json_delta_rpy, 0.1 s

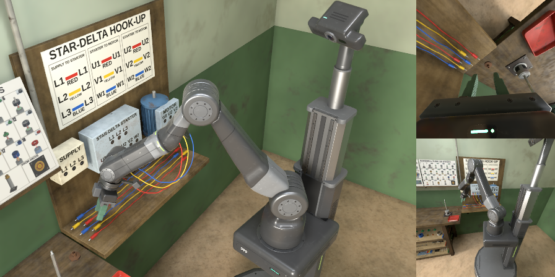R 456 -484 900, 35 -19 -92, 49 87 0, 36. Base. Camera 939 465 1903, -60 -56 -57, -68 73 0

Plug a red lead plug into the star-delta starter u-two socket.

{"arm": {"position": {"x": 0.7, "y": -8.8, "z": -22.8}, "rotation": {"roll": 0.1, "pitch": 0.0, "yaw": 6.1}}}
